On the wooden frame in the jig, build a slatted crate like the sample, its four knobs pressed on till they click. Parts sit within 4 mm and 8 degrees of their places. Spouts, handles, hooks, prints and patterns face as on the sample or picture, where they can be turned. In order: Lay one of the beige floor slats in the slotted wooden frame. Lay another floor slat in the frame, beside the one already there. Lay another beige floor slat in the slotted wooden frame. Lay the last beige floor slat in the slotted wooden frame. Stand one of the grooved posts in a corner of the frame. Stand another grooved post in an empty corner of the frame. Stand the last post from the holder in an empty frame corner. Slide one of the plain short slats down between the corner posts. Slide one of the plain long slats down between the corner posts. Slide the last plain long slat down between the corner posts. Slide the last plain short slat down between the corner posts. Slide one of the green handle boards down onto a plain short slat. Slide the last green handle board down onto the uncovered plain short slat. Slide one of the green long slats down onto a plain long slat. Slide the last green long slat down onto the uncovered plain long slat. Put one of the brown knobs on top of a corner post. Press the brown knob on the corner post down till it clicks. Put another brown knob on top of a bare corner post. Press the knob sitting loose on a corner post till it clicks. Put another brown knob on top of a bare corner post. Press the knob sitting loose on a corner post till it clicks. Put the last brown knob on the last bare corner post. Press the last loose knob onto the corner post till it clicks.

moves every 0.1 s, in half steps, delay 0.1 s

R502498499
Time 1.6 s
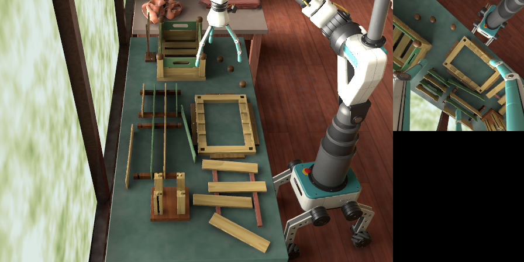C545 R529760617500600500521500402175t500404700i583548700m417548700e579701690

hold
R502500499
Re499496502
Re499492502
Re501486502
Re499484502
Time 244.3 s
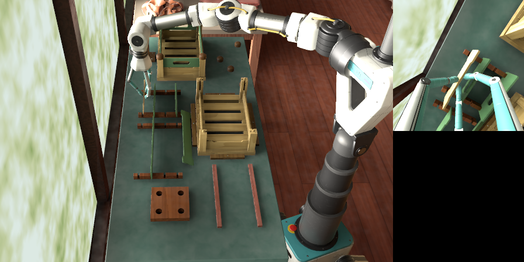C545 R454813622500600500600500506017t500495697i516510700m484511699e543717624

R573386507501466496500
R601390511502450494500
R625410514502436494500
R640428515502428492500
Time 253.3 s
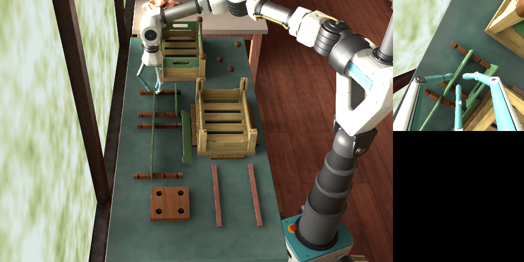C545 R466810623501600500600499506026t500480700i517510700m484510699e551711637

hold
hold
hold
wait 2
R505496497
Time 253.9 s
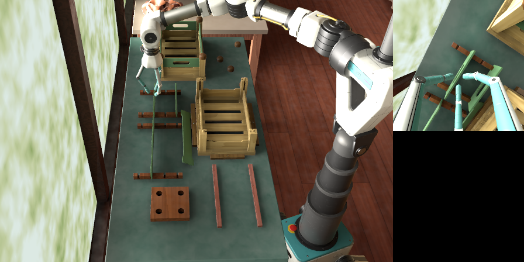C545 R465813623500600500600500506026t500480700i517510700m484510699e551712636

R507496498
hold
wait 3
R504506499
R506516500500502500500e493506489
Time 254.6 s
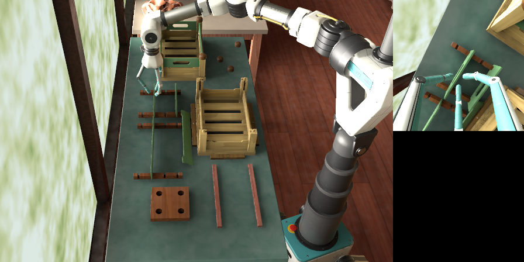C545 R465813623500600501600500506026t500480700i517510700m484510699e551712636

R506528500
R504532499
R502528499
R504520499
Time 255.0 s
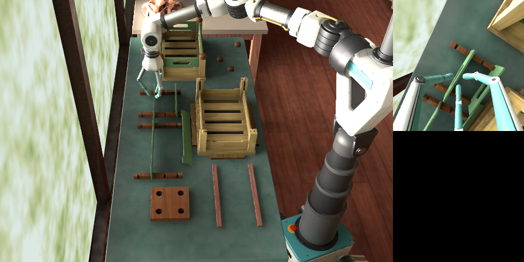C545 R466817623500600500600500505026t500480700i517510700m484510699e550712635

hold
R505502497
hold
hold
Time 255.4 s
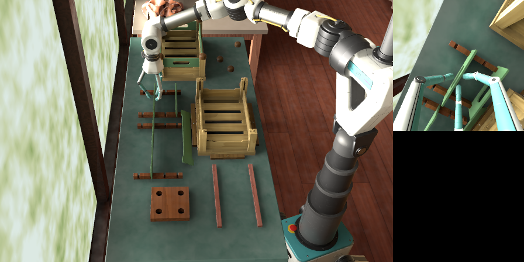C545 R466820623500600500600500505026t500480700i517510700m484510699e550714635

hold
Rt500502501
Rt500507498
Rt500507498
Rt500508498
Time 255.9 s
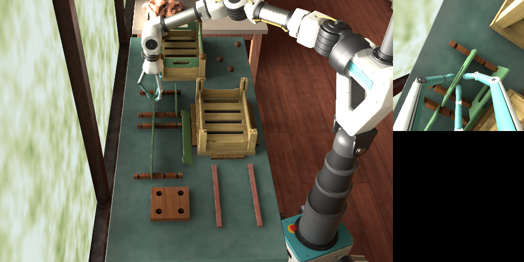C545 R466820623500600500600500505023t500485699i517510700m484510699e550714635

Rt500505499
Rt500505499
Rt500505499
Rt500505499
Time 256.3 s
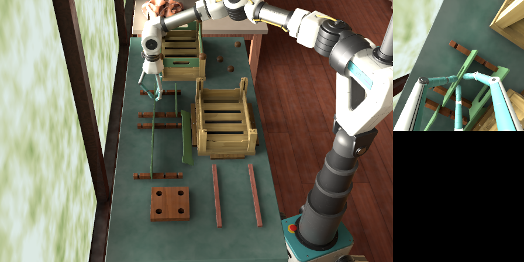C545 R466820623500600500600500505018t500493697i517510700m484510699e550714635

Rt500505499
Rt500505499
Rm500499500
Ri500498499m500498500
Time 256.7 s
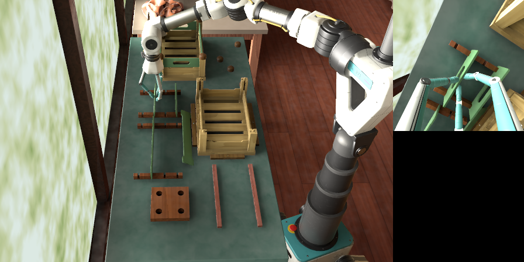C545 R466820623500600500600500505017t500496697i517511700m484511699e550714635

hold
hold
R504484499
R506472500
R506454500
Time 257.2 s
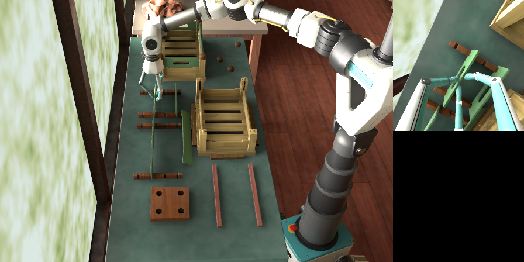C545 R466820623500600500600500505017t500496697i517511699m483511700e550714635

R509440498500502500500
R516414501500508500500
R529394502501516498500
R555382506499532496500
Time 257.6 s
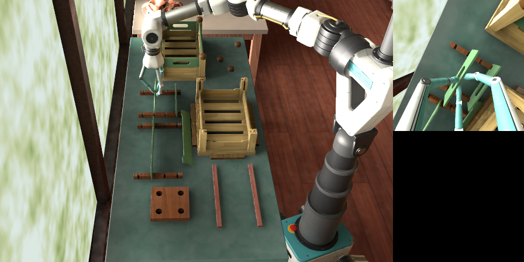C545 R467809623499600500600501503017t500496697i517511699m483511700e554708639

R580384511500546494500
R604402516500562494500
R620420519500570494500
R629442522498578493500
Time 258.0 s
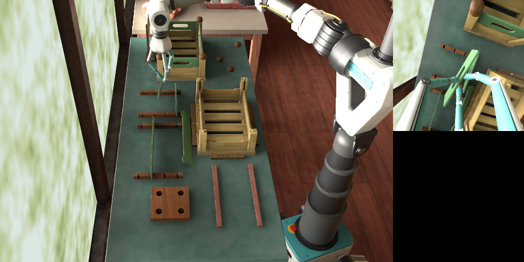C545 R480791625502600500597498476017t500496697i517511699m483511700e567705652

R634458521497582491500
R637472522495584490500
R639480523494584492500
R641488523494584492500
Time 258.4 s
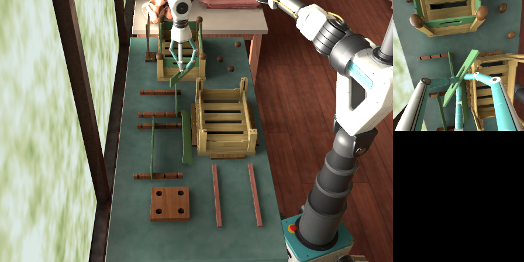C545 R502784629504600496575494434017t500496697i517511699m483511700e586713664

R641492523493584494500
R637500522493582494500e634570534
R628506519493578496500e631570522
R610516516493566496500e617562512
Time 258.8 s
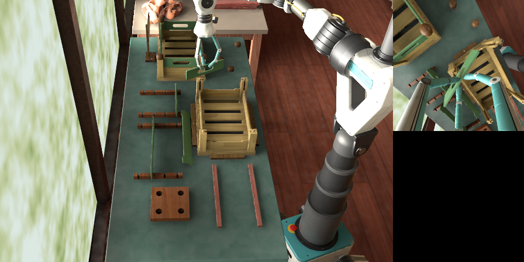C545 R522783632504600491541490410017t500496697i517511699m483511700e602722669

R588524514495554496500e597550504
R558530507497536497500e567536499
R534530504499520498500e542524498
R516520501499508498500e519510499
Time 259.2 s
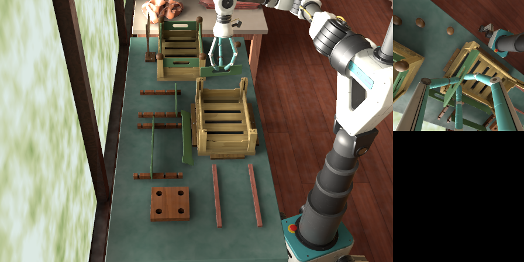C545 R538787634501599487509487401017t500496697i517511699m483511700e620731670

hold
hold
R501498498500500500500
hold
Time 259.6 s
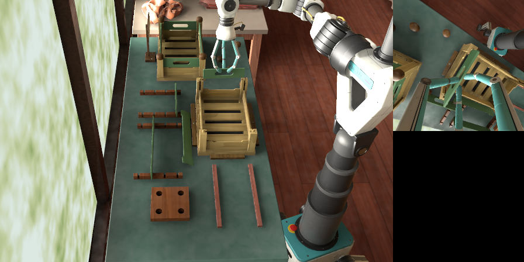C545 R540790635502599486505486401017t500496697i517511699m483511700e623732670

hold
hold
hold
R499498498
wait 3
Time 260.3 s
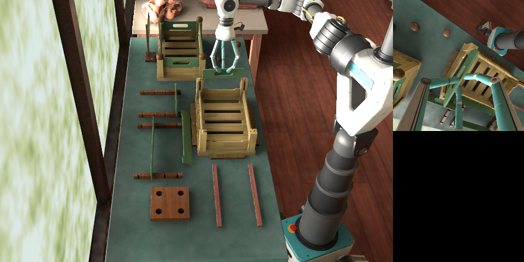C545 R539790635502599486505486401017t500496697i517511699m483511700e622732670

hold
R501500496499500502500
R501502496499502504500
R501506496
R501506498
R501508498
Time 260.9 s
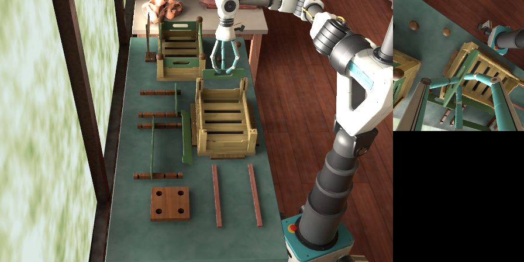C545 R539791634500599486504486401017t500496697i517511699m483511700e623733670

R501508498
R502510499
R502510499
hold
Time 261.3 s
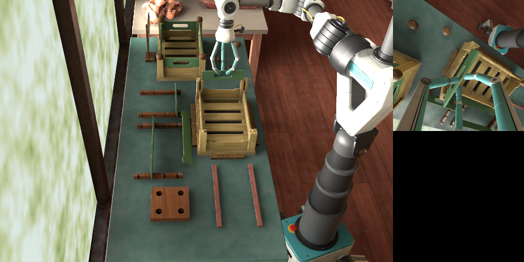C545 R539793634500599486504486401017t500496697i517511699m483511700e624733670

hold
hold
R503498497
hold
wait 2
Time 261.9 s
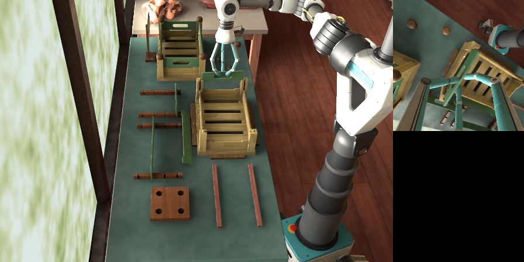C545 R539793634500599485504485401017t500496697i517511699m483511700e624733670

R502498499
hold
R502498499
hold
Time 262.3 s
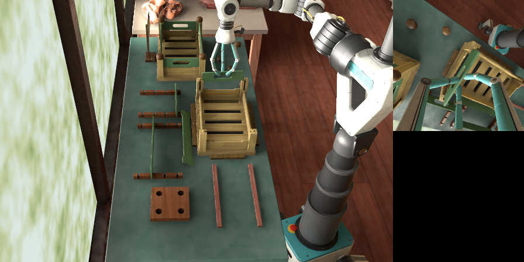C545 R539794634500599485504485401017t500496697i517511699m483511700e624733670

hold
R502490499
R502482499
R502476499
R503476497
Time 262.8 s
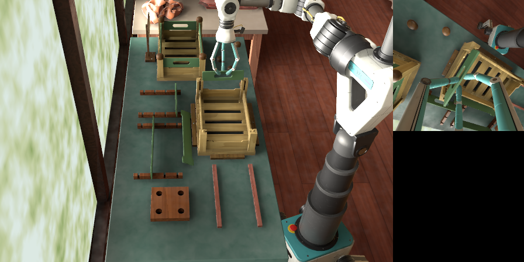C545 R539792634500599485504485401017t500496697i517511699m483511700e624733670

hold
hold
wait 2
R501500498501502502500
R501502496502502507500
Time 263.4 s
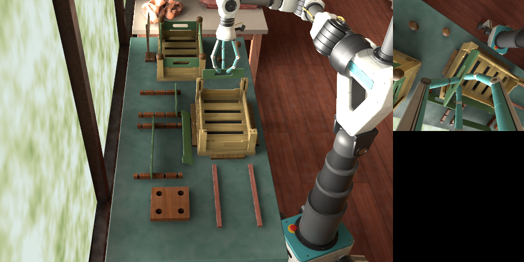C545 R539790634500599485504485401017t500496697i517511699m483511700e624732670

R503506497e514516496
R503506497
R503508497
R501510498
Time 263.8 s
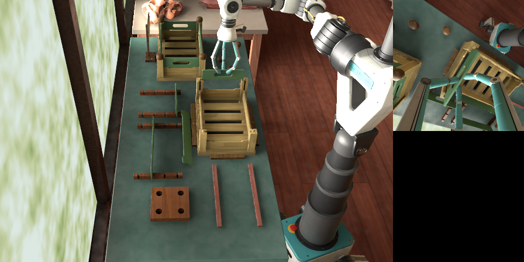C545 R539791634497599486504486401017t500496697i517511699m483511700e625734670

R501510498
R501510498
R502506499
hold
